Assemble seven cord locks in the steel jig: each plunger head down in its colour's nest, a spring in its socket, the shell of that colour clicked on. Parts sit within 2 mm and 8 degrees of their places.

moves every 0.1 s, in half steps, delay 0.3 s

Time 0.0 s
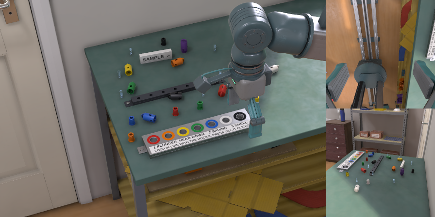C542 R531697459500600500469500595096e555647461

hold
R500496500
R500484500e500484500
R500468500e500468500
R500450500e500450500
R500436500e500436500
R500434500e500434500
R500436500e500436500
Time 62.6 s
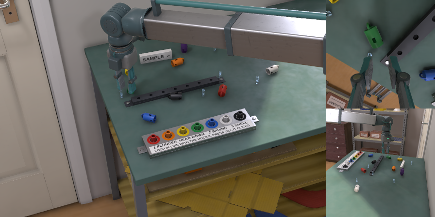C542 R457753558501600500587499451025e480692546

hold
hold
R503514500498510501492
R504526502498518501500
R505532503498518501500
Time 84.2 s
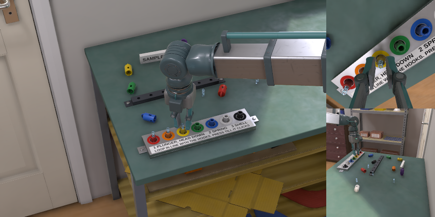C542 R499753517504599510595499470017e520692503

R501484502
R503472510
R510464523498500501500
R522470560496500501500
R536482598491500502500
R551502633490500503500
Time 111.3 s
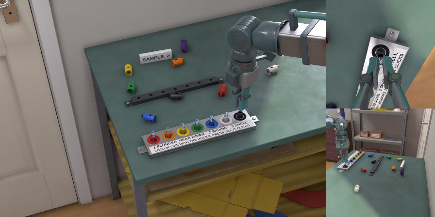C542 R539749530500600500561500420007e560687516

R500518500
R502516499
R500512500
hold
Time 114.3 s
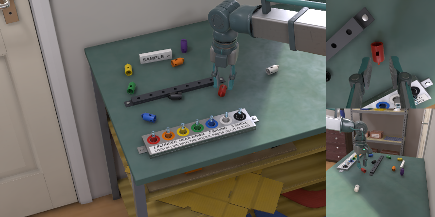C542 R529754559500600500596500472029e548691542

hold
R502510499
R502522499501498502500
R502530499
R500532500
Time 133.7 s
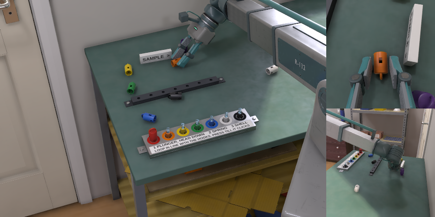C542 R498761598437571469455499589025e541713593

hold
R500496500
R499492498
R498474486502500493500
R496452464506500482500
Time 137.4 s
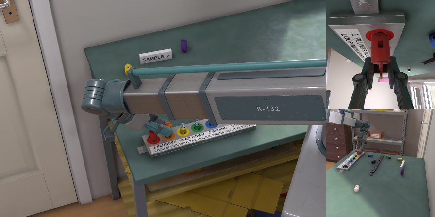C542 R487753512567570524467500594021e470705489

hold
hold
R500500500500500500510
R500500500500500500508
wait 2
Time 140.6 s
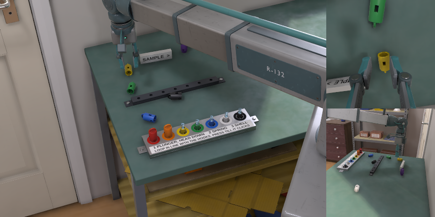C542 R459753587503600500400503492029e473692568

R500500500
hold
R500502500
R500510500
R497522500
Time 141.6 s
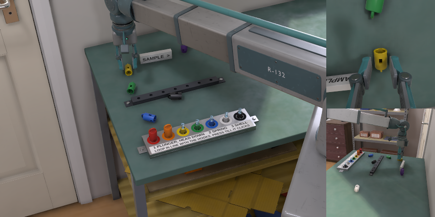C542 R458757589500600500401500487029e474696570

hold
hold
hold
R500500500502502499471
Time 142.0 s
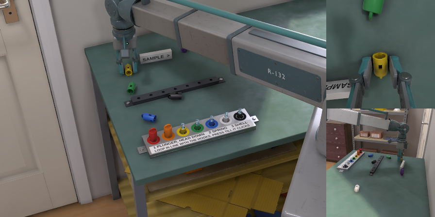C542 R458761589500600500401500487029e474699571

hold
hold
R500500500500500500500
hold
hold
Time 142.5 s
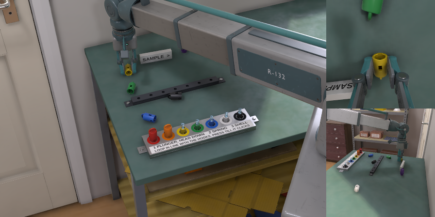C542 R458761589500600500401500488021e473699570

R502496499
R502490499
R509478492500510500500
R521464482500528500500
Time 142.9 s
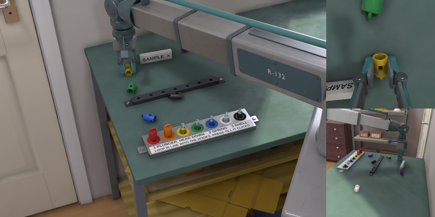C542 R458761589500600500401500488020e473699570

R538464465500552500500
R557474446498576501500
R569496436498590501500
R572518433498596501500
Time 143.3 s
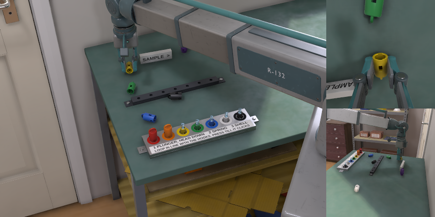C542 R460757588500600500400500496020e475697569

R560530444500582500500
R543532461499560498500
R525524476499534498500
R512514490500516500500
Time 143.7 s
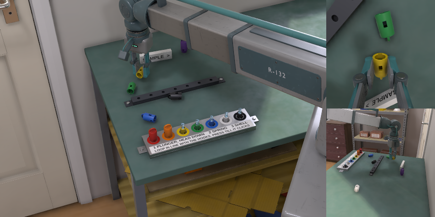C542 R470757578499600500410500544020e485694560

R505506496500506500500
hold
hold
hold
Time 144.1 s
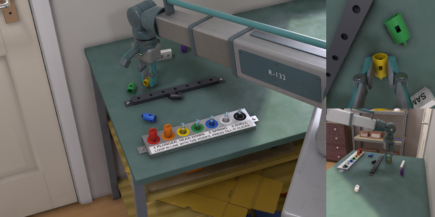C542 R475761574500600500421500561020e490698555

R500502500
R500504500
hold
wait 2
R500500500500500500510
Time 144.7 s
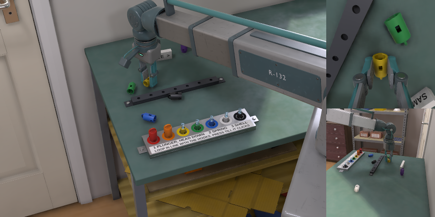C542 R475761574500600500421500562020e490698555

R500500500500500500508
hold
hold
hold
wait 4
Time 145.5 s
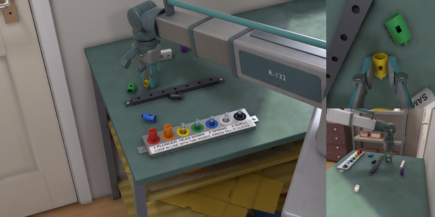C542 R475761574500600500421500562025e490699555

R500494500
R500484500497500503500
R501466502491500508500
R503454503480500517500
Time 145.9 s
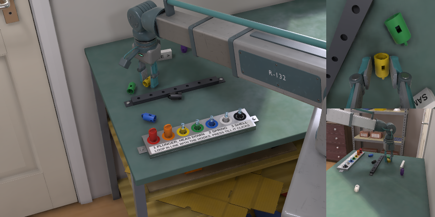C542 R475761574500600500421500562029e490699555

R505454506467500526500
R505466506453500535500
R505484509446500541500
R505500509444500545500
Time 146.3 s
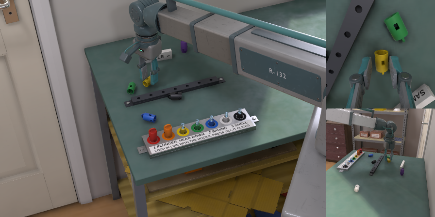C542 R475757574496600495421500562029e492695557

R506514510444500545500
R508526509447500543500
R506534508456500535500
R504538505468500524500
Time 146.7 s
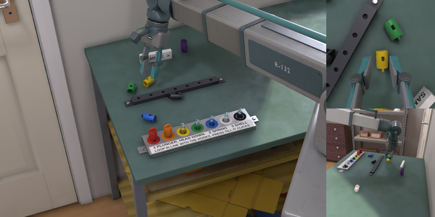C542 R476753575476592469421500562029e502696572

R501530502
R500520500492500506500
R500510500
hold
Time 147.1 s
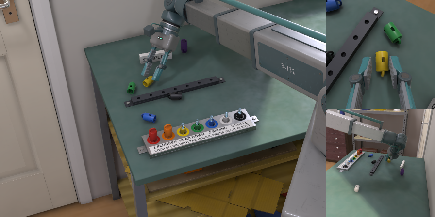C542 R477758576458574447421500562029e511709585

hold
hold
R500500500500500500472
hold
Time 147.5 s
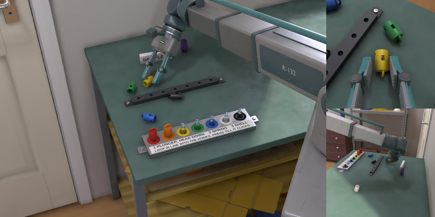C542 R477761576456571444421500562029e512713586

hold
hold
hold
hold
R500496500
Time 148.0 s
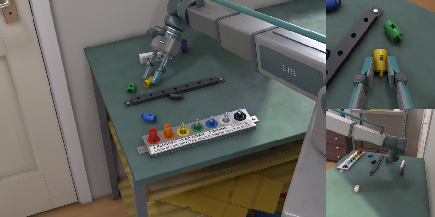C542 R477761576456571444421500562021e512713586

R502492499
R504476489503500492500
R509452474510502481500
R517430449521506466500
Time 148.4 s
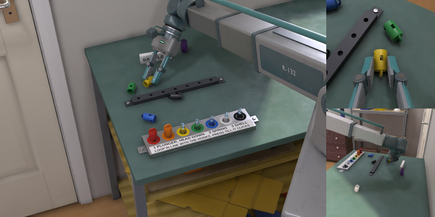C542 R477761576456571444421500562021e512713586

R526414423532508451500
R532416405539510441500
R537428395545512435500
R537450392548514433500
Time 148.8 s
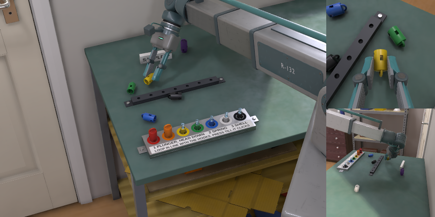C542 R478754573462577448422504562021e510704581

R537470392551516433500
R536486391552516435500
R537496392553516436500
R537502392555514438500
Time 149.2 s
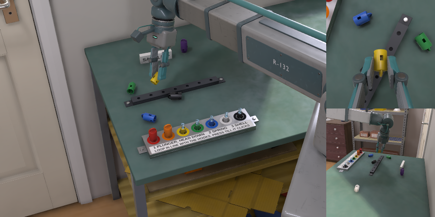C542 R483742557490595470429514569021e503685553

R537506392559514439500
R535510394558514442500
R535516396558514445500
R531520410551512452500
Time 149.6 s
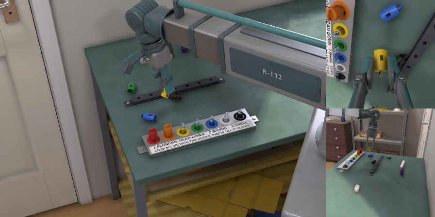C542 R489741539524597499442516580021e494682523

R525522431540508463500
R516518454526504475500
R509512477
hold
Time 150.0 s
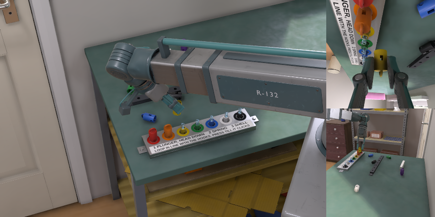C542 R495743522554581525451505587021e486692495

hold
hold
R499510498
R500522497
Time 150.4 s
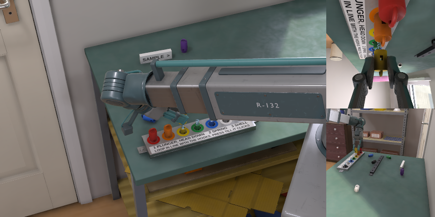C542 R497746516562571533453500588021e483698487

R499532498
R500534500
R500532500500500500500
R500530500
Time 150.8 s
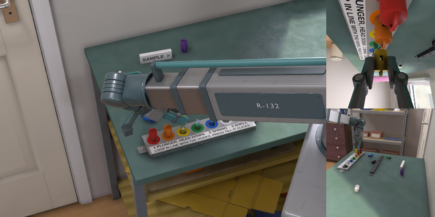C542 R497747516563571533453500588021e483699487

R500522500
R500516500
R500510500
hold
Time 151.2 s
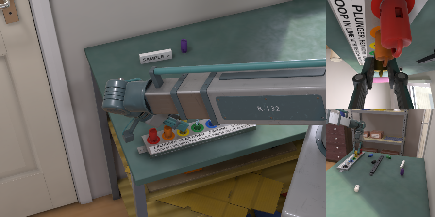C542 R497752516563571533453500588021e483704487

hold
R500504500500500500510
R500504500500500500508
hold
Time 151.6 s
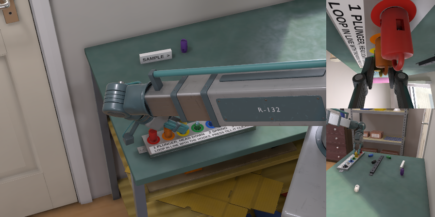C542 R497754516563571533453500588021e483705487

R500500500
hold
R500494500
R500488500
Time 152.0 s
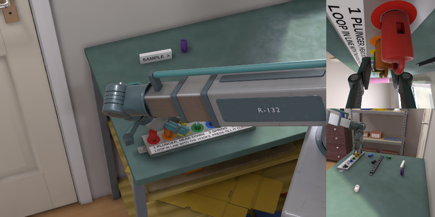C542 R497755516563570533453500588031e483706487

R500472500
R498454501498500501500
R493448514490498503500
R481454530477492510500
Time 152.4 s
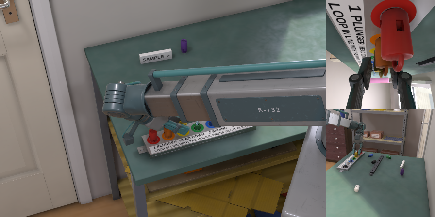C542 R497754516563570533453500588029e483705487

R467470554459486517500
R451484576441478524500
R440492593431472530500
R437496601426468537500
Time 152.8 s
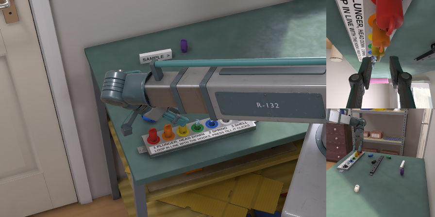C542 R496747517561573530452504588029e483698490

R435498606427466541500
R435498606428464545500
R435504606431462548500
R435512606435462553500
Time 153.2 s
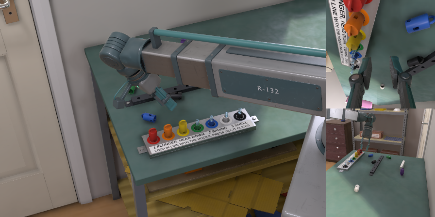C542 R487745531546588508439525575029e481689512

R435524606437462556500
R434534604440464559500
R438540600444466561500
R441540595450470558500
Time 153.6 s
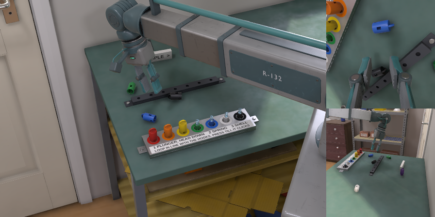C542 R477745548523595478418531549029e481687543

R456532575462476548500
R469522550475484535500
R482512526486492520500
hold
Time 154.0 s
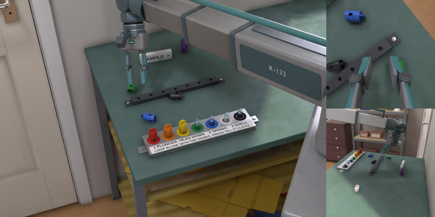C542 R466751564500586450404513523029e481697573

hold
hold
R500512500
R502522499503500500500
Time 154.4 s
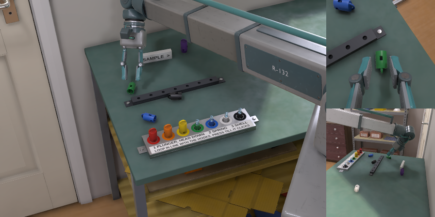C542 R462754571491579440401500516029e481703585

R500532500
R500532500
R500528500
R500522500
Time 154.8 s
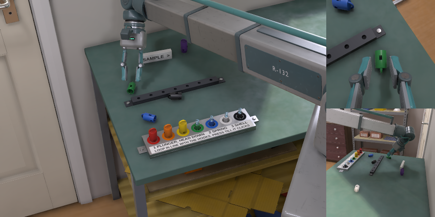C542 R462755571490579440401500516029e481704585

hold
hold
hold
hold
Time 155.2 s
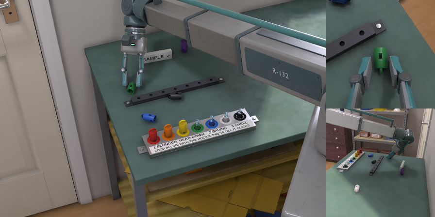C542 R462760571490580440401500516029e481708585

R500500500500500500471
hold
hold
hold
hold
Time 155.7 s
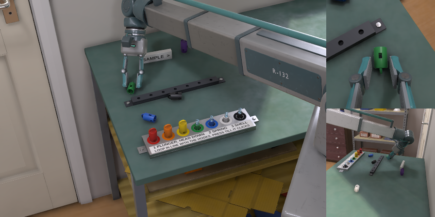C542 R462761571490580440401500516029e481709585

hold
hold
R502494499
R503486495502502496500
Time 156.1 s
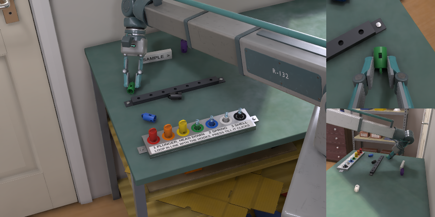C542 R462761571490580440401500516021e481709585

R514464483508506485500
R528442465516512473500
R548420443529520454500
R567410424540528439500
R577408411551534430500
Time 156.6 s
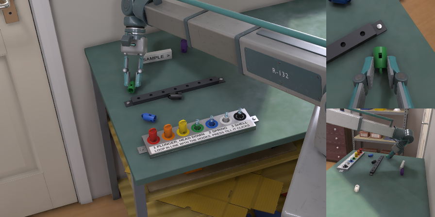C542 R463759570492581441401502517021e481707583

R583416406558538429500
R584438404562540431500
R584462404568540434500
R584486404570540437500
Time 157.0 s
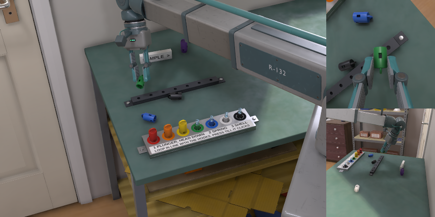C542 R472745559510590458409525533021e482690564

R583500403574538442500
R584516404578538447500
R583528406581534450500
R579536411580532455500
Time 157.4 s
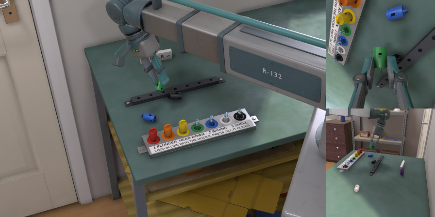C542 R486737543539591487433538563021e482682534

R572536421573526462500
R553528439556518473500
R534520460537510484500
R517510480519506492500
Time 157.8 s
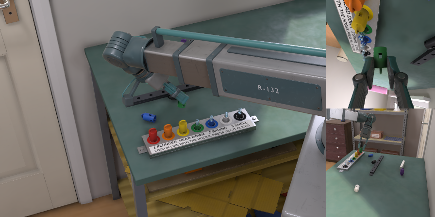C542 R499741528564575514457520588021e483692506

hold
hold
hold
hold
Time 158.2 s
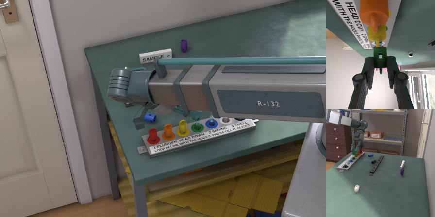C542 R507745520574561527466501594021e485702493

R502510499
R502520499500498500500
R502530499
R499534498
R499532498
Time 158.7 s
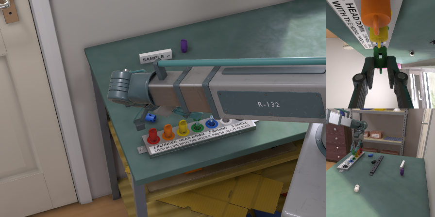C542 R507745520575561527466500594021e485703493

R500530500
R500522500
R500516500
hold
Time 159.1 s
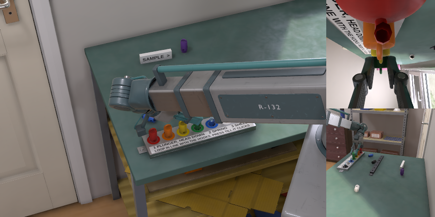C542 R507750519575560528465500594021e485707493

hold
hold
R500502500500500500510
R500502500500500500508
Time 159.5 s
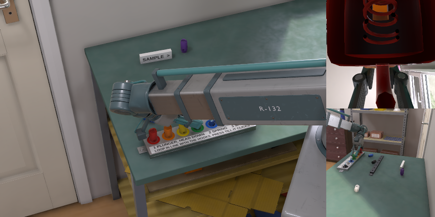C542 R507753519575560528465500594021e485709493

hold
hold
R500498500
R500492500
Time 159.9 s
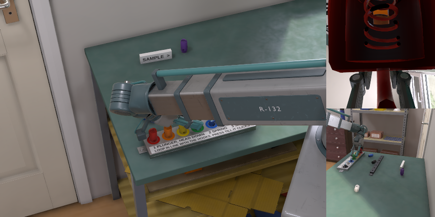C542 R507754519575560528465500594031e485710493

R500476500501502502500
R498454501505506503500
R493432504516518510500
R482416507534536518500
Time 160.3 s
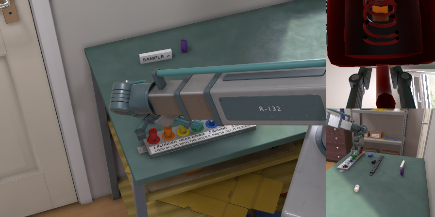C542 R507753519575560528465500594029e485709493

R475410511548554525500
R469412513559568529500
R468426514566576531500
R466448516567580529500
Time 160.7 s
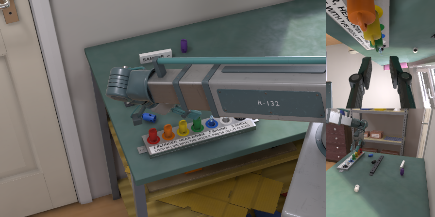C542 R505742520574562525478487597029e484701494

R465472517569582528500
R465490517568584524500
R465506517566586522500
R465516517565586521500
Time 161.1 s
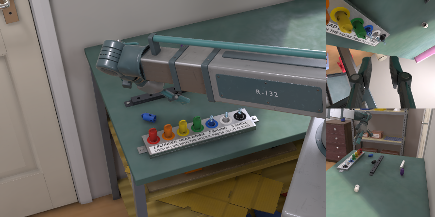C542 R500731522572567518522454586029e481688499

R465526517565588518500
R465532517564588516500
R463536516564590514500
R466536516563590512500
